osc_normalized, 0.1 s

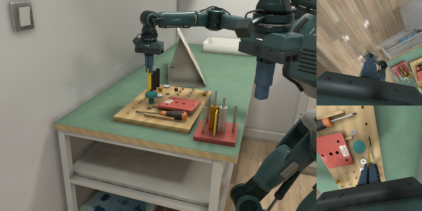R 531 -407 950, 0 -1 -100, 88 -47 0, 3. L 390 306 1104, 0 0 -100, 32 -95 0, 0. Base. Camera 673 837 1310, -13 -91 -39, -99 14 1

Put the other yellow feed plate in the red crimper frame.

[-0.088, 0.102, 0.059, 0.003, -0.007, 0.013, 1.00, 0.000, 0.000, 0.000, 0.000, 0.000, 0.000, 0.99, 0.000, 0.000, 0.000]
